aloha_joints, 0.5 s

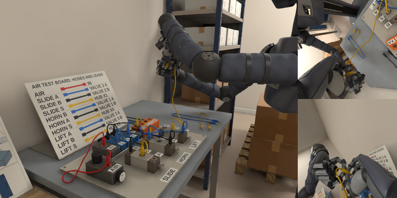R joints 33 32 -21 94 133 -42 -3, 563 -95 1137, -19 98 7, 89 14 44, 0, tips 17 36 105, 18 57 108, 6 44 65, -10 41 58, -22 41 52. L joints 87 6 -57 70 100 -89 -131, 558 -117 1147, 46 -66 -59, 85 14 51, 0, tips 18 -35 106, 19 -56 108, 7 -44 69, -10 -40 61, -21 -40 55. Torso joints 677. Base. Camera 448 938 1251, 18 -95 -25, -98 -19 0
[1.526, 0.098, -0.987, 1.229, 1.752, -1.560, -2.280, 0.00, 0.018, -0.035, 0.106, 0.019, -0.056, 0.108, 0.007, -0.044, 0.069, -0.010, -0.040, 0.061, -0.021, -0.040, 0.055, 0.580, 0.556, -0.358, 1.649, 2.314, -0.728, -0.053, 0.00, 0.017, 0.036, 0.105, 0.018, 0.057, 0.108, 0.006, 0.044, 0.065, -0.010, 0.041, 0.058, -0.022, 0.041, 0.052, 0.677, 0.000, 0.000, 0.000]

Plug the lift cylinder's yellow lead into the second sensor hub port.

[1.526, 0.097, -0.987, 1.228, 1.752, -1.559, -2.279, 0.01, 0.018, -0.045, 0.101, 0.020, -0.045, 0.103, 0.007, -0.044, 0.063, -0.010, -0.041, 0.056, -0.022, -0.041, 0.051, 0.581, 0.556, -0.359, 1.650, 2.313, -0.726, -0.052, 0.12, 0.018, 0.029, 0.106, 0.018, 0.065, 0.107, 0.006, 0.044, 0.073, -0.010, 0.040, 0.067, -0.021, 0.039, 0.059, 0.677, 0.000, 0.000, 0.000]
